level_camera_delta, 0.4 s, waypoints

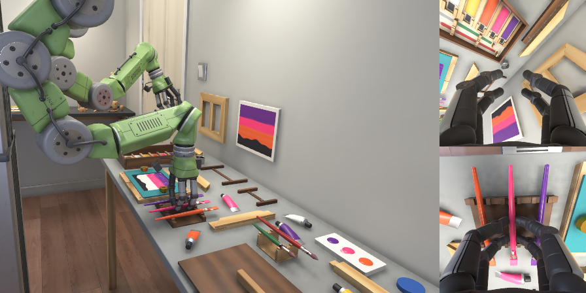R -84 392 840, 0 100 0, -49 0 87, 6, tips 18 -12 146, 18 11 147, -18 12 147, -18 -12 147. L -190 190 1360, 46 88 8, 37 -27 89, 33, tips 19 24 146, 18 -25 146, -18 -24 147, -18 24 146. Base. Camera 419, 2 25 97, 100 -7 0

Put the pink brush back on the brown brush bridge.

R500500500500500500506t500497499i500503500m500503500r500497499 L500500500500500500501t500501500i500500500m500500500r500500500
